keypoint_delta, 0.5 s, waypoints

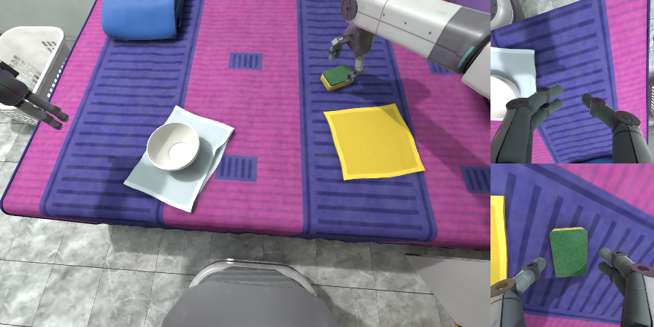R 298 533 530, 0 99 10, -36 -10 93, 79, tips 0 -49 146, 12 47 147, -12 48 147. L -476 406 271, 0 100 0, -93 0 38, 28, tips 0 23 145, 12 -22 146, -12 -22 146. Camera 600, -3 94 35, 100 3 0

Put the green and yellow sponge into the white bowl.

R501538502502501495499500503t500501501i500500500m500500500 L500501501504499497496499501t500501500i500500500m500499500
